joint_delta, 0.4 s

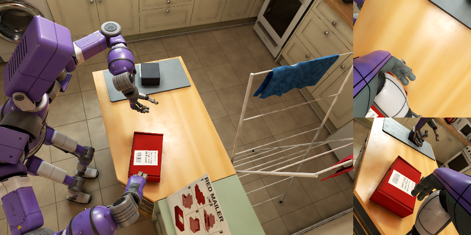R joints 95 57 -53 95 108 -83 -57, 501 -212 1019, 10 2 -99, 0 100 2, 83, tips 15 -2 125, 21 96 125, 4 96 126, -13 96 122. L joints 116 60 -89 132 68 -85 -104, 484 206 993, 87 6 -50, 50 3 87, 68, tips 15 -5 125, 24 -88 125, 6 -88 125, -10 -40 66. Torso joints 417. Base. Camera 580 -431 1986, 3 51 -86, 99 12 11

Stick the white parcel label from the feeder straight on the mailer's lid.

done
